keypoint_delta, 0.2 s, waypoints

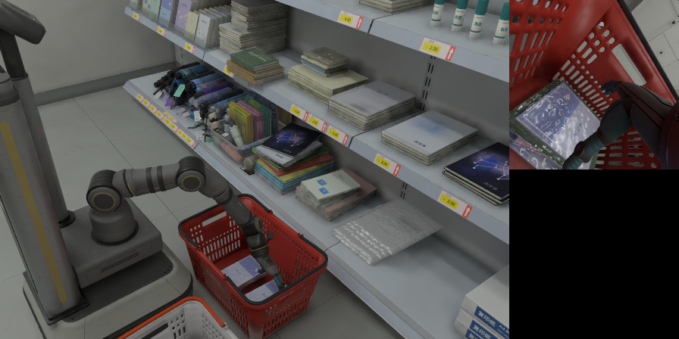R 55 1242 1121, -3 100 -7, 58 -4 -82, 81, tips 13 -29 92, 17 107 92, 3 108 93. Base. Camera 1378, 0 56 83, 100 0 0

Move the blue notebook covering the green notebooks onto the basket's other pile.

R499514501501501500501500500t500502502i500499501m500499501 B500500500
